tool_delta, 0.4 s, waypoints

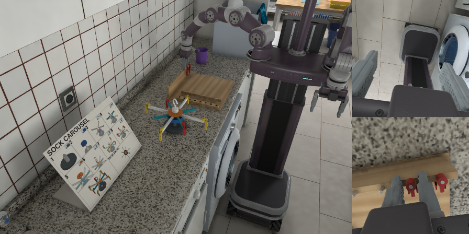R 66 877 1778, -3 100 1, 39 0 92, 25. L 634 691 980, 0 100 0, -92 0 39, 94. Base. Camera 971, 0 59 80, 100 0 0

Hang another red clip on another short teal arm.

R500501500500500500475 L500500500500500500500 B500500500
